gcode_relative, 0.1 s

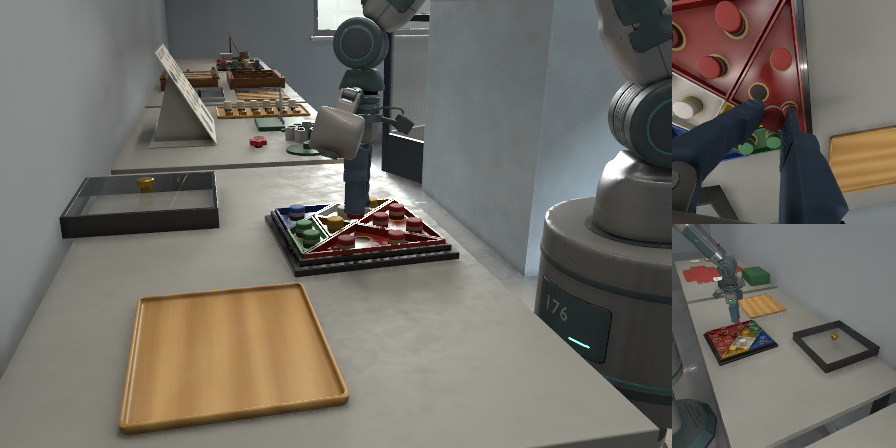R 436 -208 88, 7 8 -99, 57 81 10, 26. Base. Camera 854 653 394, -38 -86 -33, -91 41 0

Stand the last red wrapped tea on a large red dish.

G91 G1 X-4.3 Y-3.4 Z-1.9 A0.0 B0.0 C0.0 S20.1
